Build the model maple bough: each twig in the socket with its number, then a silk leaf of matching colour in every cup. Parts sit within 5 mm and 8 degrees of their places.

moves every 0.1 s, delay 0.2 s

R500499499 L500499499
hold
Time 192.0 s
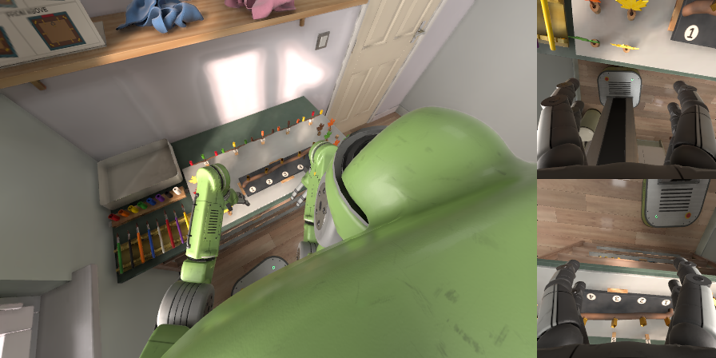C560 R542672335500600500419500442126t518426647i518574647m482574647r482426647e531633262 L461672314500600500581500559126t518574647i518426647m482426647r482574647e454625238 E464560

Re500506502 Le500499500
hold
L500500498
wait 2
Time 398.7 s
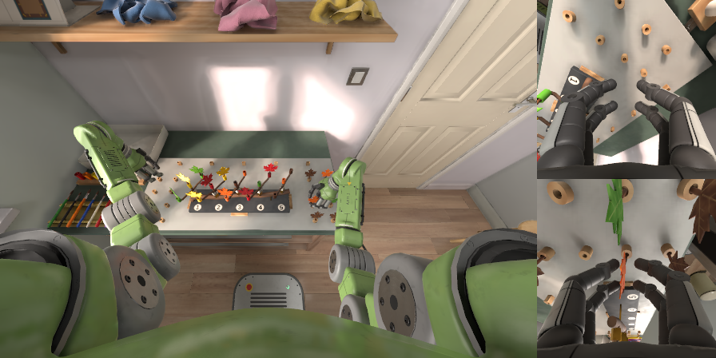C557 R553686341469595501500500400019t518484646i518519646m482517646r482483647e554632266 L376661361517598512441500581027t519521647i518478647m482479647r482521647e412610293 E500557

Rt500505500i500496500m500495500r500505500
Rt500504500i500496500m500495500r500505500
Rt500505500i500496500m500495500r500505500
Rt500505500i500496500m500495500r500505500
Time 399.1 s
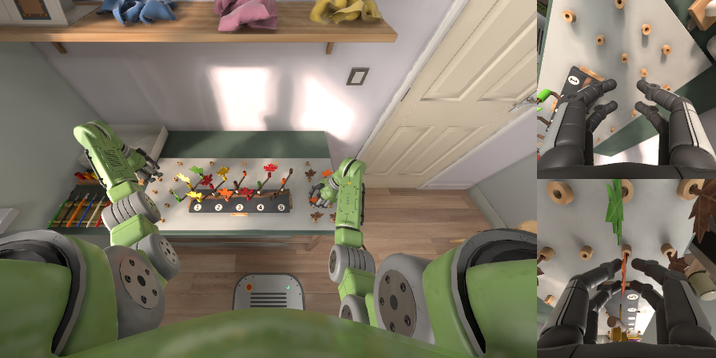C557 R553686341469595501500500400009t518489646i518514646m482512647r482488647e554632266 L376661361517598512441500581027t519521647i518478647m482479647r482521647e412610293 E500557

Ri500496500m500495500r500505500
Ri500496500m500499500r500501500
Ri500499500m500497499r500503499
Rt500504498i500494497m500492496r500508496
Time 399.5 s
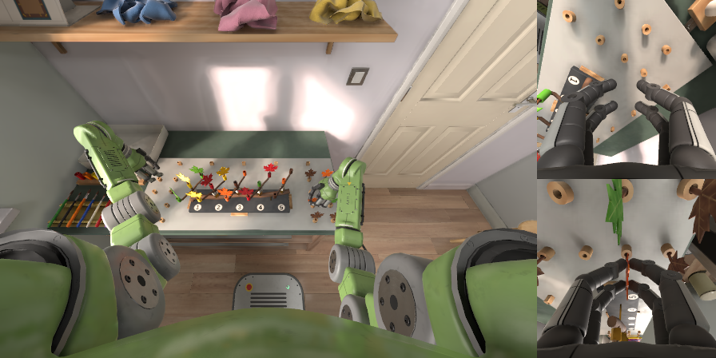C557 R553686341469595501500500400000t518494647i518510647m482507647r482492647e554632266 L376661361517598512441500581027t519521647i518478647m482479647r482521647e412610293 E500557

Rt500507496i500491495m500488494r500512494
hold
hold
Ri500492497
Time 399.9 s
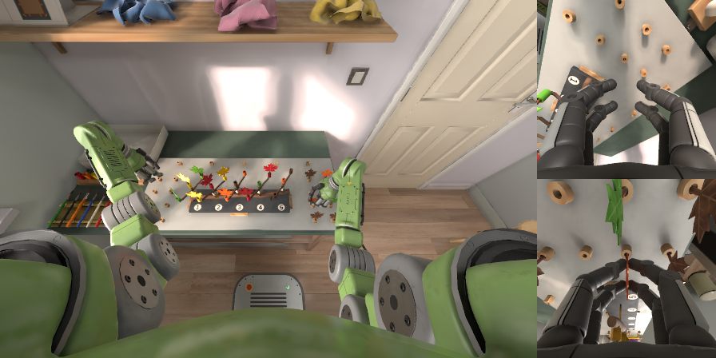C557 R553686341469595501500500400000t518495646i518509646m482506647r482493647e554632266 L376661361517598512441500581027t519521647i518478647m482479647r482521647e412610293 E500557

R501497499t500506498
R501491499
R501485499
R501481499
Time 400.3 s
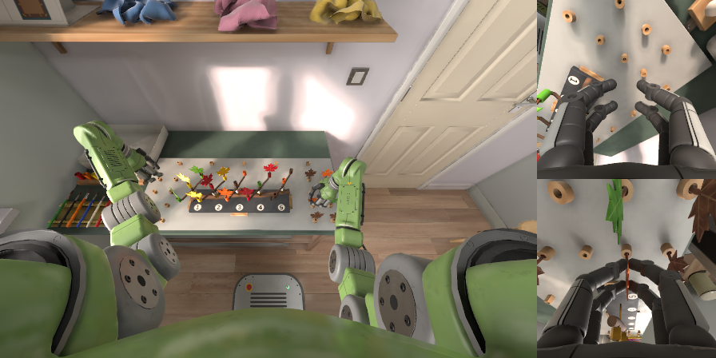C557 R553686341469595501499500400000t518496646i518509646m482506646r482493646e554632266 L376661361517598512441500581027t519521647i518478647m482479647r482521647e412610293 E500557

R500476500500499500500
R499468503
R496460507500498501500
R492454513500496501500
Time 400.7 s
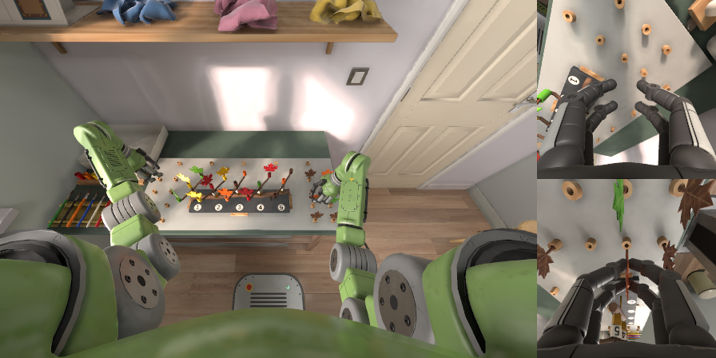C557 R552677341469595501500501400000t518496646i518509646m482506646r482493646e554630266 L376661361517598512441500581027t519521647i518478647m482479647r482521647e412610293 E500557

R488453520499495501500
R483455526499496501500
R478459530500495502500e498466534 Le500501501
R475463531500495502500
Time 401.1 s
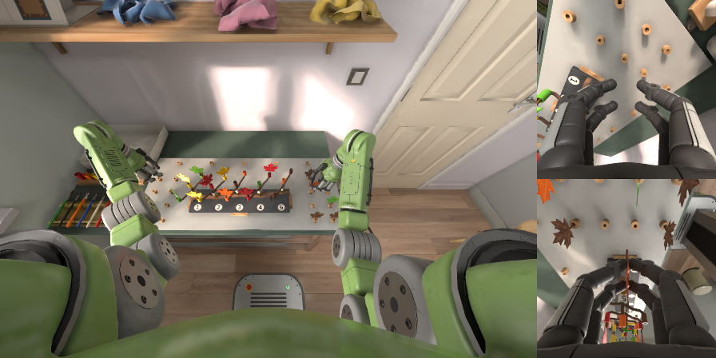C557 R548659348468595498505500400000t518496646i518509646m482506646r482493646e555621274 L376661361517598512441500581027t519521647i518478647m482479647r482521647e412610293 E500557

R471466531500495502500
R467470530500495502500
R462473528501494502500
R458477525501494502500
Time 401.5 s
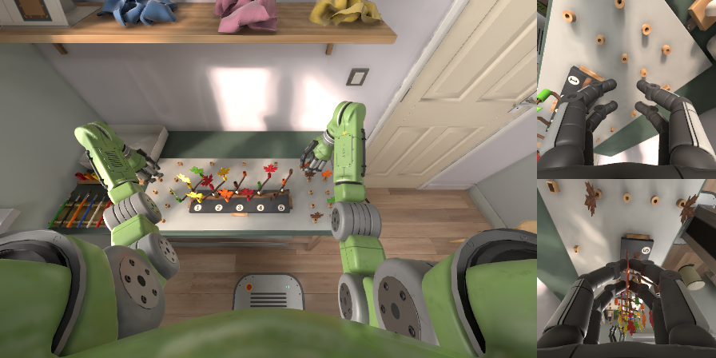C557 R537645361466594495512499401000t518496646i518509646m482506646r482493646e553609288 L376662361517598512441500581027t519521647i518478647m482479647r482521647e412612293 E500557

R455480521501494502500e481480526 Le500500501
R451483515501495502500
R448487509501495502500
R447492502501495502500
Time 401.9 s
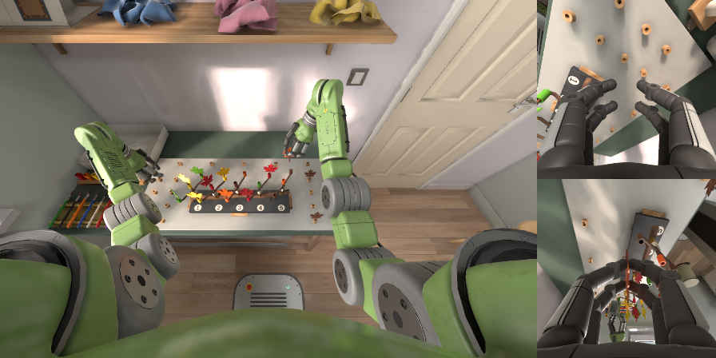C557 R519636371465593492521500402000t518496646i518509646m482506646r482493646e547600300 L376662361517598512441500581027t519521647i518478647m482479647r482521647e412612293 E500557

R448495496501495502500
R448499490501495502500
R449502485501496502500
R452507482500497502500
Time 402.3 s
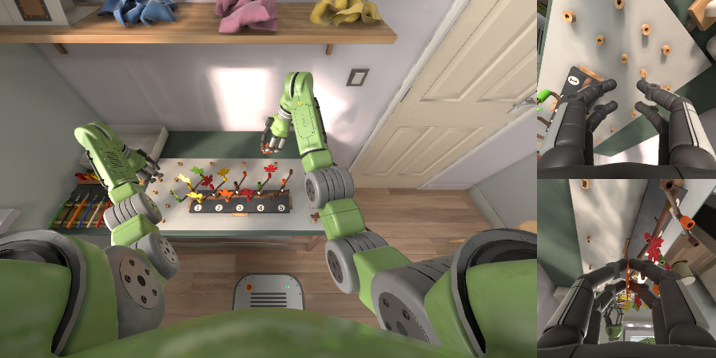C557 R497633372464593490528501404000t518496646i518509646m482506646r482493646e537597305 L376662361517598512441500581027t519521647i518478647m482479647r482521647e413612293 E500557

R459511482500497502500
R469516484
R481518488501498501500
R493517494
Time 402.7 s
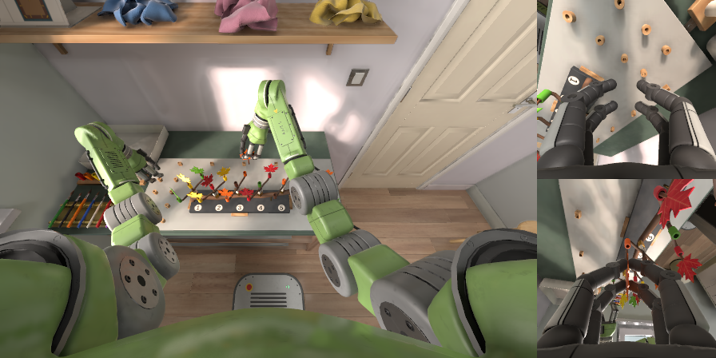C557 R477637365463592488533501406000t518496646i518509646m482506646r482493646e528601304 L376662361517598512441500581027t519521647i518478647m482479647r482521647e413612293 E500557

R499512498500500501500
hold
R502500499
hold
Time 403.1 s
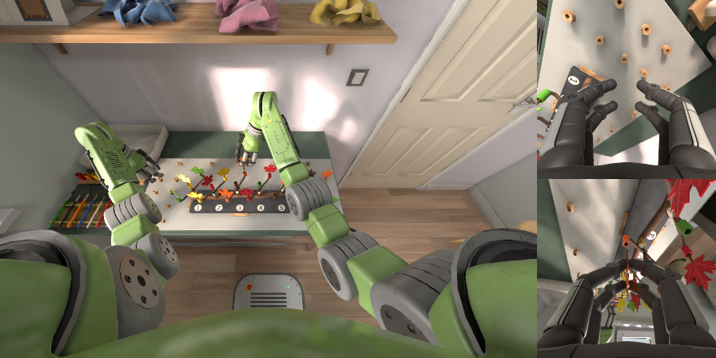C557 R474643364462592488534502406000t518496646i518509646m482506646r482493646e526605302 L376662361517598512441500581027t519521647i518478647m482479647r482521647e413612293 E500557

hold
Rt500506497i500491496m500490496r500510496
hold
R501503500
R500507500499500500500
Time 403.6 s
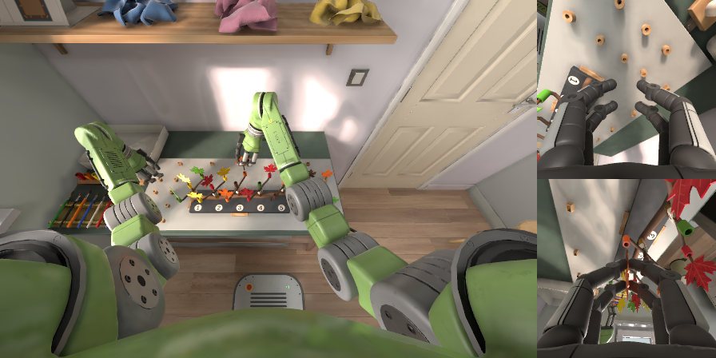C557 R474643364462592488534502406000t518496646i518509646m482506646r482493646e526605302 L376662361517598512441500581027t519521647i518478647m482479647r482521647e413612293 E500557

R501509500499500501500
R502508500
R503508499499500502500
R503508499499500503500
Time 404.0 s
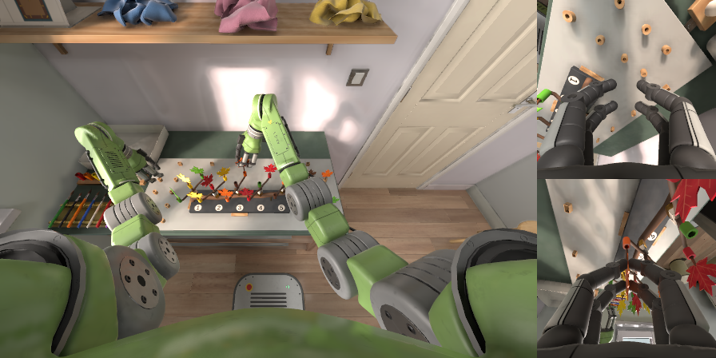C557 R473646364462591487534501406000t518496646i518509646m482506647r482493647e526606302 L376662361517598512441500581027t519521647i518478647m482479647r482521647e413612293 E500557

R503508499499500504500
R503508499500500504500
R504508500500500503500
R503507500
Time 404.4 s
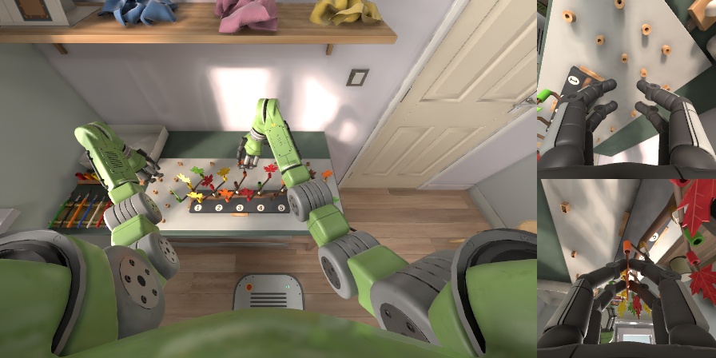C557 R474649364458590486534501406000t518496646i518509646m482506647r482493647e527608302 L376662361517598512441500581027t519521647i518478647m482479647r482521647e413612293 E500557

R502504500500500501500
hold
hold
hold
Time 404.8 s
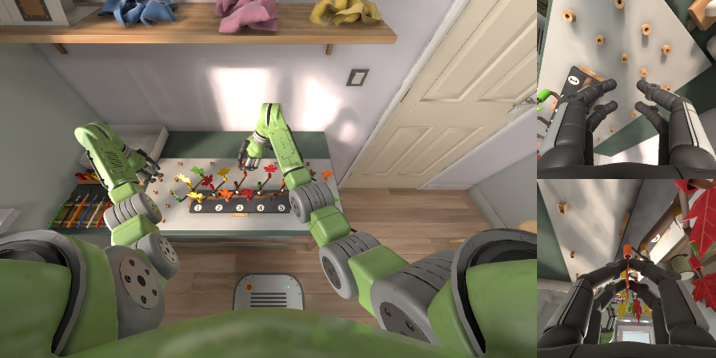C557 R475652365456588485534502406000t518496646i518509646m482506647r482493647e529610302 L376662361517598512441500581027t519521647i518478647m482479647r482521647e413612293 E500557

Rt500503498i500495498m500494497r500506497
Rt500501500i500499500m500499500r500501500
Rt500499500i500501500m500501500r500499500
Rt500499500i500502500m500502500r500498500
Rt500498500i500502500m500502500r500498500
